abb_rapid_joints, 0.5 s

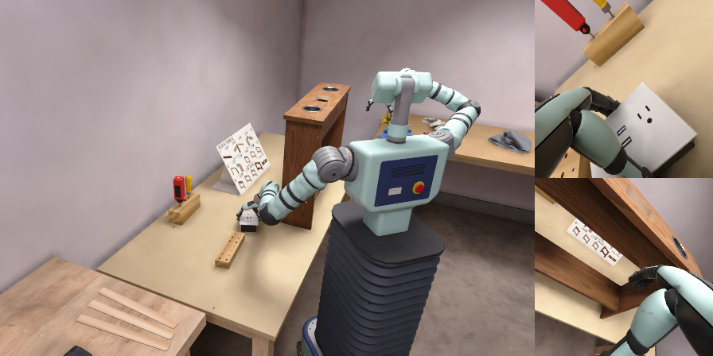R joints 84 84 -46 115 125 -91 51, 441 -225 1246, 1 -3 -100, 85 53 -1, 81, tips 13 -21 98, 18 99 98, 3 100 99. L joints 17 37 -26 85 36 -105 131, 441 403 761, 1 0 -100, -31 -95 0, 81, tips 13 14 101, 18 -89 104, 4 -74 105. Torso joints 310. Base. Camera -983 826 1787, 83 -30 -47, -32 -95 4
T_ROB_R: MoveAbsJ [83.9,83.7,-46.0,115.1,124.6,-91.3,50.8], vmax, fine, tool0;
T_ROB_R: g_MoveTo 80.6;
T_ROB_R: Set_thumb [12.8,-20.6,97.6];
T_ROB_R: Set_index [18.1,99.3,98.0];
T_ROB_R: Set_middle [3.1,99.7,99.1];
T_ROB_L: MoveAbsJ [17.2,37.1,-25.7,85.4,35.8,-105.3,131.2], vmax, fine, tool0;
T_ROB_L: g_MoveTo 80.6;
T_ROB_L: Set_thumb [13.2,13.6,101.4];
T_ROB_L: Set_index [17.6,-89.1,104.2];
T_ROB_L: Set_middle [3.5,-74.3,105.4];
Set_torso [309.8];
Set_base [0.0,0.0,0.0];

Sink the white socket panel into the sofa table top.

T_ROB_R: MoveAbsJ [84.0,83.8,-45.9,115.2,124.7,-91.3,50.9], vmax, fine, tool0;
T_ROB_R: Set_thumb [12.4,-21.7,97.2];
T_ROB_R: Set_index [18.0,99.3,98.0];
T_ROB_R: Set_middle [3.1,99.6,99.2];
T_ROB_L: MoveAbsJ [14.6,45.8,-22.0,98.2,43.6,-107.5,123.0], vmax, fine, tool0;
T_ROB_L: g_MoveTo 67.7;
T_ROB_L: Set_thumb [12.3,-0.5,104.4];
T_ROB_L: Set_index [16.9,-75.0,108.2];
T_ROB_L: Set_middle [3.6,-66.9,104.2];
Set_base [0.1,0.1,0.0];
